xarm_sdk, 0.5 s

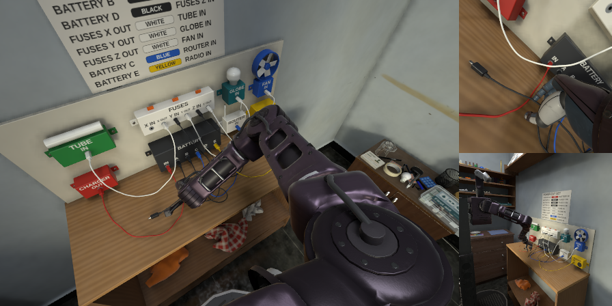R 482 -135 832, 0 -1 -100, 99 -13 0, 13, tips 12 22 104, 13 58 105, 6 36 61, -8 34 54, -18 33 49. Base. Head -37 50. Camera 112 -49 1499, 51 -38 -77, -60 -80 0
arm.set_servo_cartesian([482.0, -134.5, 831.9, 179.9, 0.4, 82.8])
arm.set_gripper_position(136)
arm.move_thumb(12.4, 21.9, 104.0)
arm.move_index(12.5, 58.3, 105.0)
arm.move_middle(5.6, 36.5, 60.8)
arm.move_ring(-8.2, 33.6, 54.4)
arm.move_little(-17.7, 33.1, 49.1)
base.move(0.0, 0.0, 0.0)
head.move(-37.1, 50.4)

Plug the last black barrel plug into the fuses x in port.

arm.set_servo_cartesian([481.2, -133.8, 845.4, 179.9, -0.8, 82.8])
arm.set_gripper_position(121)
arm.move_thumb(12.5, 22.4, 104.1)
arm.move_index(12.5, 56.3, 105.0)
arm.move_middle(5.6, 36.5, 62.8)
arm.move_ring(-8.2, 33.6, 55.4)
arm.move_little(-17.4, 33.3, 49.2)
